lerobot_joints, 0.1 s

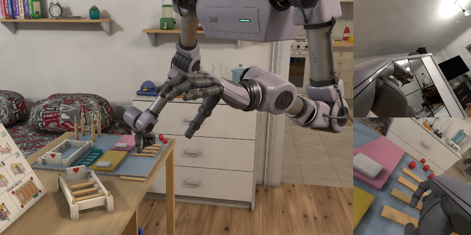R joints -34 30 72 12 -71 151, -5 -583 31, 0 -1 -100, -86 -51 1, 15, tips 16 25 108, 23 68 110, 5 43 74, -11 40 66, -27 38 59. L joints -17 7 136 22 -26 -4, 476 232 478, 80 -27 -54, -56 -1 -83, 96, tips 15 12 123, 26 -105 124, 5 -106 125, -16 -106 122, -40 -102 103. Torso joints 659. Base. Camera 938 779 679, -62 -73 -28, -76 64 0
{"right_j1.pos": -34.1, "right_j2.pos": 29.7, "right_j3.pos": 71.6, "right_j4.pos": 12.3, "right_j5.pos": -71.1, "right_j6.pos": 151.4, "right_grip.pos": 16, "right_thumb_x.pos": 15.6, "right_thumb_y.pos": 25.2, "right_thumb_z.pos": 108.4, "right_index_x.pos": 22.8, "right_index_y.pos": 67.8, "right_index_z.pos": 109.7, "right_middle_x.pos": 5.0, "right_middle_y.pos": 43.2, "right_middle_z.pos": 74.1, "right_ring_x.pos": -11.3, "right_ring_y.pos": 39.9, "right_ring_z.pos": 66.0, "right_little_x.pos": -27.1, "right_little_y.pos": 37.9, "right_little_z.pos": 59.1, "left_j1.pos": -17.2, "left_j2.pos": 6.5, "left_j3.pos": 136.5, "left_j4.pos": 22.5, "left_j5.pos": -26.1, "left_j6.pos": -3.9, "left_grip.pos": 100, "left_thumb_x.pos": 15.0, "left_thumb_y.pos": 12.0, "left_thumb_z.pos": 123.1, "left_index_x.pos": 25.9, "left_index_y.pos": -105.5, "left_index_z.pos": 124.4, "left_middle_x.pos": 5.0, "left_middle_y.pos": -106.2, "left_middle_z.pos": 125.3, "left_ring_x.pos": -16.1, "left_ring_y.pos": -106.3, "left_ring_z.pos": 121.7, "left_little_x.pos": -39.7, "left_little_y.pos": -102.0, "left_little_z.pos": 103.2, "t1.pos": 658.9, "forward.pos": 0.0, "left.pos": 0.0, "turn_left.pos": 0.0}

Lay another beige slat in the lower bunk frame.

{"right_j1.pos": -32.4, "right_j2.pos": 28.7, "right_j3.pos": 69.0, "right_j4.pos": 11.2, "right_j5.pos": -70.2, "right_j6.pos": 150.7, "right_grip.pos": 16, "right_thumb_x.pos": 15.7, "right_thumb_y.pos": 24.9, "right_thumb_z.pos": 108.5, "right_index_x.pos": 22.2, "right_index_y.pos": 67.1, "right_index_z.pos": 109.7, "right_middle_x.pos": 5.0, "right_middle_y.pos": 43.2, "right_middle_z.pos": 74.2, "right_ring_x.pos": -11.4, "right_ring_y.pos": 39.9, "right_ring_z.pos": 65.9, "right_little_x.pos": -27.2, "right_little_y.pos": 37.9, "right_little_z.pos": 58.9, "left_j1.pos": -17.1, "left_j2.pos": 6.7, "left_j3.pos": 136.5, "left_j4.pos": 22.3, "left_j5.pos": -26.1, "left_j6.pos": -3.6, "left_grip.pos": 100, "left_thumb_x.pos": 15.0, "left_thumb_y.pos": 12.0, "left_thumb_z.pos": 123.1, "left_index_x.pos": 25.9, "left_index_y.pos": -105.4, "left_index_z.pos": 124.4, "left_middle_x.pos": 5.0, "left_middle_y.pos": -106.2, "left_middle_z.pos": 125.3, "left_ring_x.pos": -16.1, "left_ring_y.pos": -106.3, "left_ring_z.pos": 121.7, "left_little_x.pos": -39.7, "left_little_y.pos": -102.0, "left_little_z.pos": 103.2, "t1.pos": 658.8, "forward.pos": 0.1, "left.pos": 0.2, "turn_left.pos": 0.0}
